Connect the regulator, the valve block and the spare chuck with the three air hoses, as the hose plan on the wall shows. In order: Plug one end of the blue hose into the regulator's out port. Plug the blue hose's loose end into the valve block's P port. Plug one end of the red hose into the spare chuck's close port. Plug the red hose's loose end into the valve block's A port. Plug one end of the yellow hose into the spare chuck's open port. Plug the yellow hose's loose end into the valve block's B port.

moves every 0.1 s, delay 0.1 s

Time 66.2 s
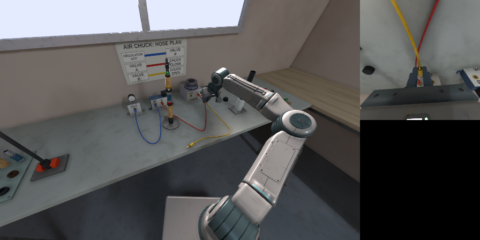C543 R537617421486590541405500469013e596578323

R467510528501494500500e471511529
R477511525500497500500e476512523
R485512522
R492510516
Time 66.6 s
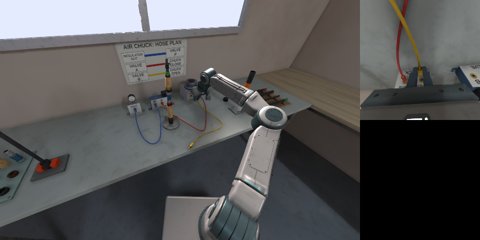C543 R525621433483590541407500462013e584583336

R497505508
hold
hold
hold
R499499504501499501500
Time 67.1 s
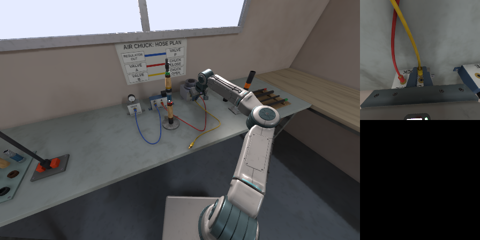C543 R523624436483590541407500462013e580585339

R497498509
R495499512
R494499513
R494500513501500500500
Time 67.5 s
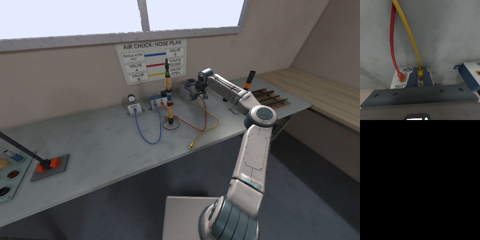C543 R522623439482589541408500461013e578585341

R494500514502500500500
R494501515504500501500
R493501517505500502500
R494501515
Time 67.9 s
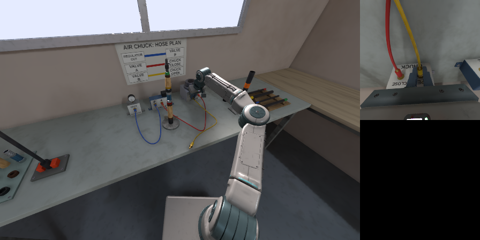C542 R520623443482589541408500461013e573586344

hold
R495500512
hold
hold
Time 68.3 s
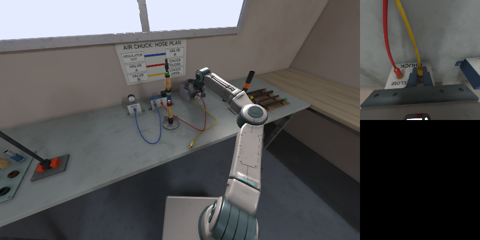C542 R520623444482589541408499461013e572586345

R497500508
R498499505504500501500e505503499
R500499501503500501500
R501499499502500500500
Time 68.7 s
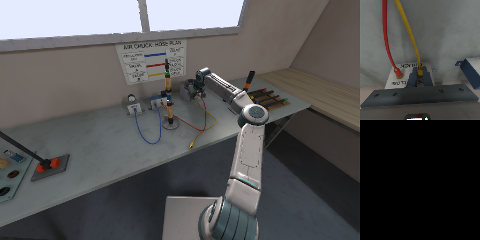C543 R520623444482589542408500461013e573586344

R501499498501500500500
hold
R501498498
hold
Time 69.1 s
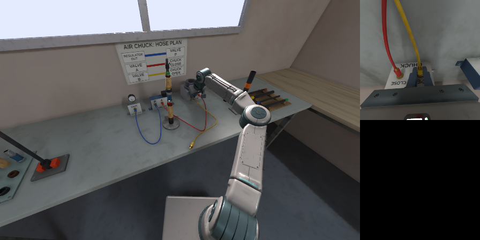C543 R521623443482588543408500462013e574586343

R502499498500500500517
hold
hold
R500500500
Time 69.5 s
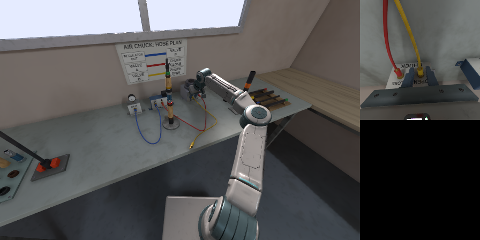C543 R521623443482588544408500462030e575586343

R499500500
R498500500
hold
hold
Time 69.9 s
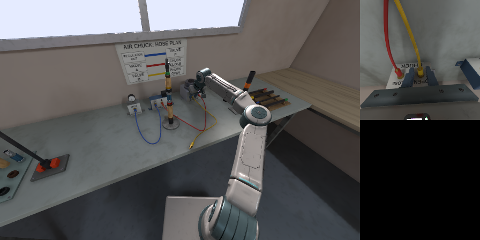C543 R521623443482588543408500462030e575586343

hold
R502488495
R504477490500498500500
R504470481500494500500
R503473476499489500500e515492488
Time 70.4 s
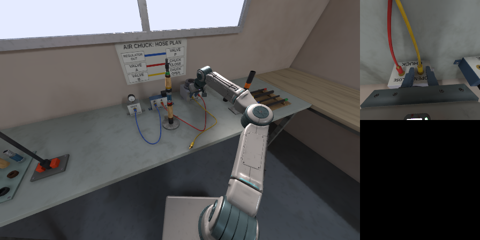C543 R521618441482588543408500461030e575584341

R500481473499484500500e518499488
R498490474500481500500e517503491
R497496474500480500500e516505492
R497496474499480500500e514506493
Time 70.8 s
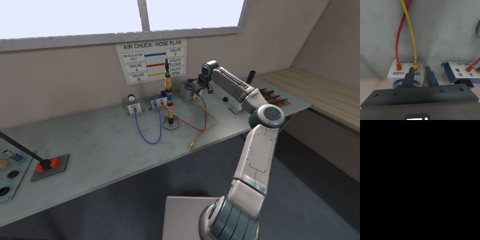C543 R522610431474588539418501443030e582582336

R497496473499479500500e513507495
R496497473499479500500e512507495
R497498472499480500500e511507495
R497499471500480499500e511508495
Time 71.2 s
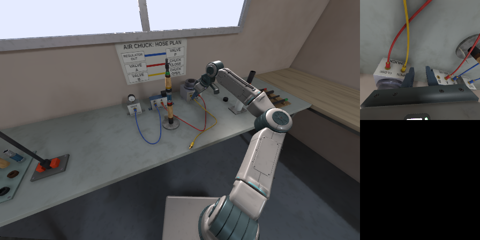C543 R520609420464589529438500422030e588584334

R497499470500479499500
R497499470499479500500
R498500470499480500500
R498501468500480500500
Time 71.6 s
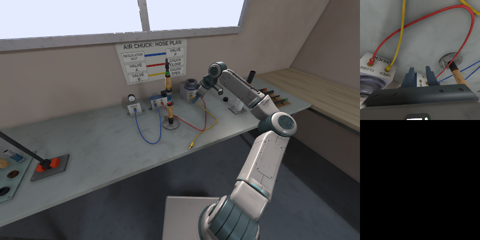C543 R519608408458589517463501407030e592587331

R497501467500480499500e508510497
R498503467499480499500
R497503467499479499500
R499503467500479500500
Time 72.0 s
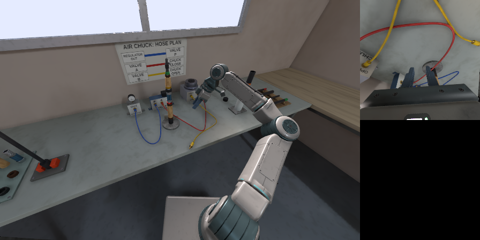C543 R517609394456590505491501400030e596591330

R499504468500479500500e505512500
R499505468499480500500
R498505469499480499500
R499505470500480499500e503503498
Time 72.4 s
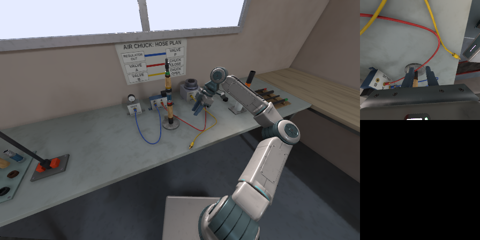C543 R517611381456590492520501402030e598595329

R499506471500479499500e503497496
R499506472500479500500e504491493
R499507473500480500500e503494495
R500507473500480499500e502494496
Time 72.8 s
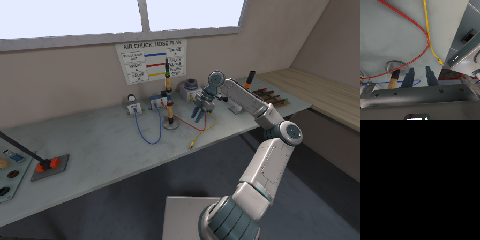C543 R516613369462590480548501412030e599594327

R500508473500480499500e501492496
R500508474500480499500e501495497
R500508476500481500500e500495498
R500507479500482500500e500492497
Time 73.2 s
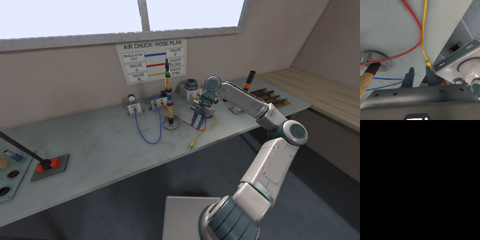C543 R516616358470591471571501429030e600592326

R500505483500486500500e499493498
R501504488500490500500
R500502493500495500500
R500500497
